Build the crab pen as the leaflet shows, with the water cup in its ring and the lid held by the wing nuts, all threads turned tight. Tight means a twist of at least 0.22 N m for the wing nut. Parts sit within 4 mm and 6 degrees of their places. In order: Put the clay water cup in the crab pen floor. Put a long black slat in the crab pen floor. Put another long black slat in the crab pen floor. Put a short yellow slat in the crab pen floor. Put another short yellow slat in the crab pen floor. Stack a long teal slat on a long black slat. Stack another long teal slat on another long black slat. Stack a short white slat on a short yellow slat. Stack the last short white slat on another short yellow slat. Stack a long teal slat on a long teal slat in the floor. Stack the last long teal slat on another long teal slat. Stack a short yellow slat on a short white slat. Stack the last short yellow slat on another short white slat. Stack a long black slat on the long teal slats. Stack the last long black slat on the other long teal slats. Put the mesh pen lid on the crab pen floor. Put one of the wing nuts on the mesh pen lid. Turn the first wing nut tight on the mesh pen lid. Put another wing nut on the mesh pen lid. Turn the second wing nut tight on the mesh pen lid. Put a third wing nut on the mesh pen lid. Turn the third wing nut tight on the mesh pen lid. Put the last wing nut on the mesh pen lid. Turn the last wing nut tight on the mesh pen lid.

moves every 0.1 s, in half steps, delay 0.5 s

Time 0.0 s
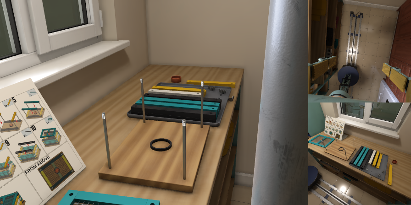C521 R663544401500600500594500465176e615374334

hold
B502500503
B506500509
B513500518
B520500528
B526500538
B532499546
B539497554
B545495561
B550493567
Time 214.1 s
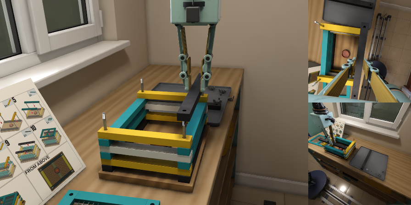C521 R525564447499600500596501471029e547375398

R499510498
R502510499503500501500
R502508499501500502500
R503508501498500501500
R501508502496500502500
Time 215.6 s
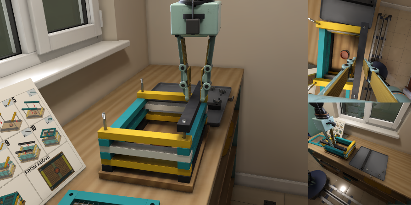C521 R525571447500600501596500471029e545378402

R500510500
hold
R500502500500500500510
R500502500500500500509
hold
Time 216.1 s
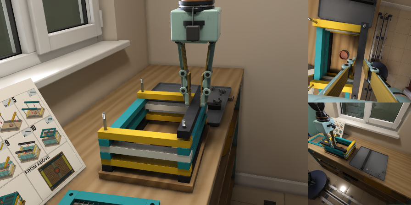C521 R525576447500600501596500471029e543382407

hold
hold
hold
hold
hold
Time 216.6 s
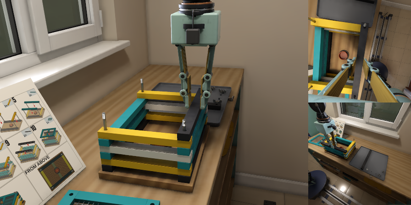C521 R525577447500600500596500471038e543382408

R500486500
R499472503500498500500
R501460520500492500500
R504460541500482500500
R506462562497474499500
R505464579500466500500
R505470590500464500500
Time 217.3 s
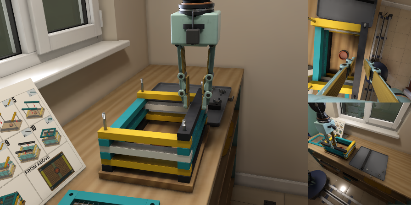C521 R525575447500600500596500471038e544381405

R508476591502462499500
R507486594502462499500
R507492594502462499500
R507504594503464501500
R508518591504464500500
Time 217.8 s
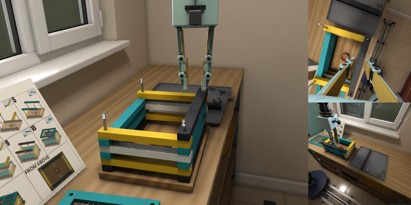C521 R526565462499600500600501493038e549380406

R507530587504462500500
R506538583504462500500
R506546580504462500500
R505552579504462500500
R504556577504464500500
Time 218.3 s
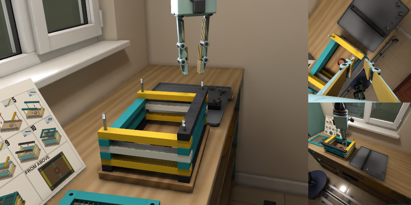C521 R528562484500600498597501524038e551385415

R504560577504464500500
R505562574505462502500
R505564574505462502500
R505566574504464500500
R504566572504464500500
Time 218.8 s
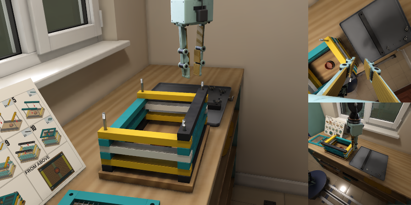C521 R529572506500600498583501556038e550399431

R503564571505464502500
R504560568505466502500
R505552556505472502500
R503544539504480500500
R501528520506490499500
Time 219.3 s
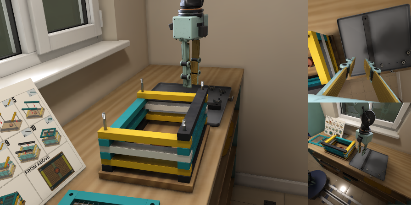C521 R531588525500600498560502580038e550418448

R498518505
R498510501504500500500
R500504500503500501500
hold
hold
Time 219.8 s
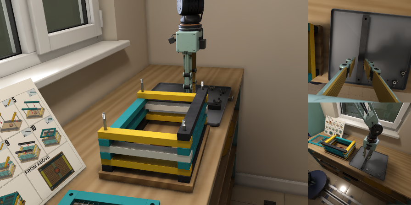C521 R532603542500600498534502594038e550437461

hold
hold
hold
R488502504
R475506509
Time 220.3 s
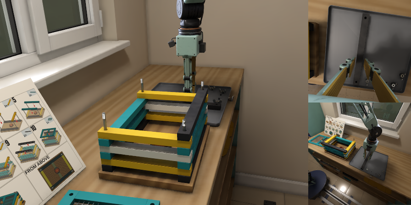C521 R532605542500600500534500594038e550437460

R456510514
R447514519
R458522515
R475528509
R491526505
R496522502
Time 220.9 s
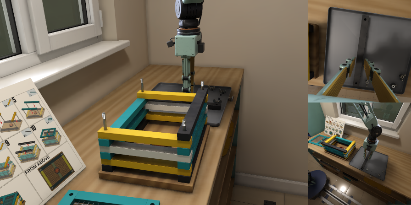C521 R530605543500600500534500594038e549438461

R500516500
hold
R500500500
R500500500
hold
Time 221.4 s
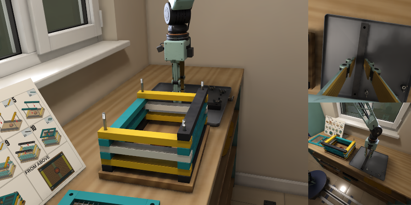C521 R521611546500600499534500594038e543445463

R500500500500500500474
hold
hold
hold
hold
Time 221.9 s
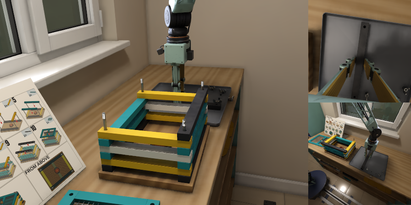C521 R521613546500600500534500594038e543446464

hold
hold
hold
R500484500
R499466498500498500500
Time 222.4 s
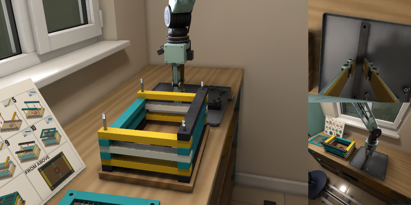C521 R521613546500600500534500594029e543446464

R493436486500490500500
R485418472500480500500
R479406457499470498500
R473404449497464499500
R469408446495460498500
R472406447495460498500
R472406447496460500500
R471408445496462500500
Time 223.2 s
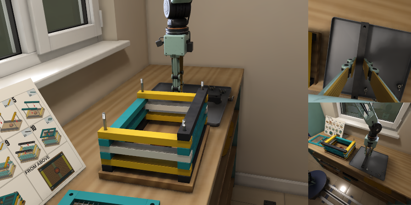C521 R519599542499600502524499597029e542432456

R468412444497462499500
R469418442497460499500
R466424436496460500500
R464434433496460500500
R459448427495462498500
